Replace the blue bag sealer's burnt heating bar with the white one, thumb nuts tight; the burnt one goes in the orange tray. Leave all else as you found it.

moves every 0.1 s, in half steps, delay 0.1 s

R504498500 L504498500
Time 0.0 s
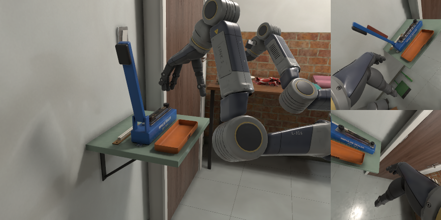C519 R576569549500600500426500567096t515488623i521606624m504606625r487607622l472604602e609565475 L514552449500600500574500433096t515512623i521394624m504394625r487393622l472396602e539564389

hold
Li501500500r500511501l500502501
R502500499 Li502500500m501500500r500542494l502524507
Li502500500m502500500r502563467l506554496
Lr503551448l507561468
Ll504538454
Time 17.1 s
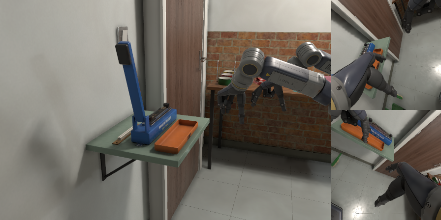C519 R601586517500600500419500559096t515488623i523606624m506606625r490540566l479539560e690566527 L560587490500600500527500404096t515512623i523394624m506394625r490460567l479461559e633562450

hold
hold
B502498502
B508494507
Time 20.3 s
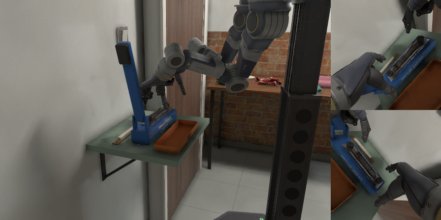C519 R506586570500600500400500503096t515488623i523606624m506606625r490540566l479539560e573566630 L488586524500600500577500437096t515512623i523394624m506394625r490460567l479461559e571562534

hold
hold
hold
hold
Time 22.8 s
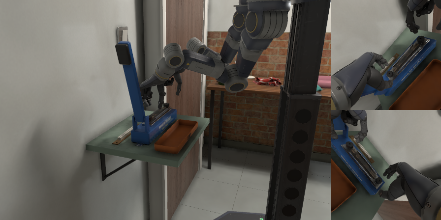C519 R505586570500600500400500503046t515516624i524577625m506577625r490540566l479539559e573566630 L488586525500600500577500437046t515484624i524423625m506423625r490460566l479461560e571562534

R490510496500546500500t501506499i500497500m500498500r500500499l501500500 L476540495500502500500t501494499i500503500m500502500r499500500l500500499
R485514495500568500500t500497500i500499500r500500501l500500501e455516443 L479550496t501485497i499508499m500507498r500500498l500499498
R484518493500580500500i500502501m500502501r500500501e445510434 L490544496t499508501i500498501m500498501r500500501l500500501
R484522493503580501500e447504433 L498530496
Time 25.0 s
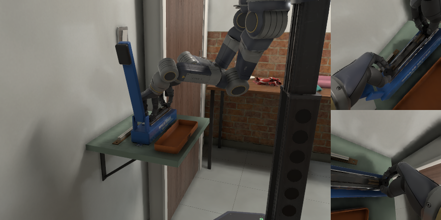C519 R500599569500600500423500564017t516531624i522562625m505565625r490540564l479539558e565572613 L482599524500600500578500437017t515468624i524436625m505436624r490460563l479461557e570565530

R503498501500402500500t502540478i501476490m499479490r500500497e544468586 L498498501500414500500t508450465i496533484m500528484r500500497
R504498500499440503500t501545473i501475489m496477489r500500497l500500498 L500498500500400500500m500527485r500500497l500499498
Rt503551465i498471486m496473485r500500497l500500498 L500498500498404501500t506450466i495531485m500526485r500500497l500500498
R499498498500498500500l500500498 L500496500499438503500t505452468i495530486m500526486l500500498e523446545
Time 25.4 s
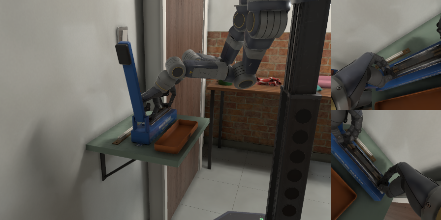C519 R500599569500600500400500504017t520531624i521562625m509564625r490540561l479539555e574567628 L482599524501600500599499486016t517468624i524436625m505437625r490460560l479461554e581558539

Rt502550467i497473487m494473485r500501497l500501498 L499496498499476503500t505453470i495529487m500525487r500499498l500499498
R500498500t502547469i497475488m497474486l500501498 Lt505454471m501524487
Rt502548468 Lt505455472i496528487m501523487r499499499
Rt501542477i497479491m498478488 Lt503460478i496524490m502520489l500499499
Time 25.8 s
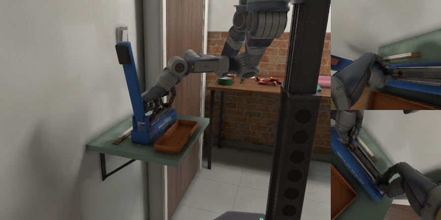C519 R500599569500600500400500503015t519532623i524561625m507564625r490541558l479540552e574567629 L482599524500600500599500514016t516468624i524437625m503438625r491459557l479460552e584551545

R499494503502504499500t499519493i499491497m499490496 L498494496500504500500t501482494i498510497m501509497r500500499
R501490502500508500500t500499500i500501500m500501500r500500501l500500501 L501488497500510500500t500499500i500499500m498500500r501500500l500501500
R500488500500504500500t500499500i499503500m499502500 L501488497500534500500t500501500i501498500m498499500l500501501
Rt500498500i499503500m500503500 L501490497500566500500t500501499i500497499m499497499
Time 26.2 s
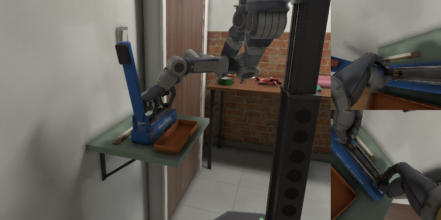C519 R500599569500600500400500506018t519530624i524561625m507565625r491541557l479540552e574567628 L482599524500600500599500511019t516470624i523436626m504437625r490459557l478459551e584552544

R502494499500496500500t500498499i500504500m500504500 L503494497503582501500t499502499i500496500m499496500
R500500500500496500500t498492499i499509500m500508500r500500502l500500502 L502500499500584500500t499509499i500492500m500490500r499500503l500500502
R489502515500498500500t497492500i500508500m500505500r500498503l500500503 L500504522488558503500t498510500i500495500m502493500r499501504e476524473
R479504532t497495501r500499506l500500503 L503506544477524507500t499506501i500497500m503496500l501501505e522506495
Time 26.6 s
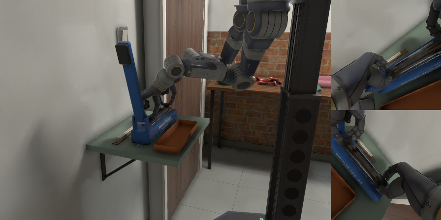C519 R500598570500600500400500504027t519526623i524567625m507570625r491541559l478540553e574567629 L482597524500600499590500456028t516474624i524431625m503431625r491459558l478460553e575562534

R507502534t497499501l500500503 L525500531480506508500t500501501r500500505l500500503e547506494
R545500521t497503500 L550496497r500500504l500500503e553514483
R545498484r499501502l501499503 L533496465r500499503l500500502e523514482
R519496451t500501500 L497500450t500499500r500500502e481510490
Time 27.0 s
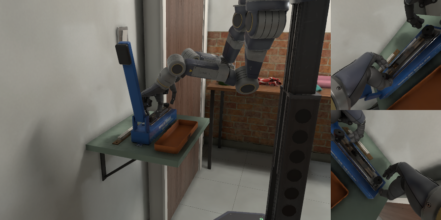C519 R502599576500600499400500503037t515520624i524572625m507572625r491540564l478540557e580566632 L487598529495599486585497447038t515480624i524428625m506427625r490460564l478460557e584564532

R501498435l500500501 L470504443e457506496
R497500430i501493500r500500501l500500501 L463506440m499506499l501500501e451504496
R480500450i500493500 L461506468m499506499r500500501e454496504
R458498487i500498500m500495499 L461500510i499505500m500502500e461484516
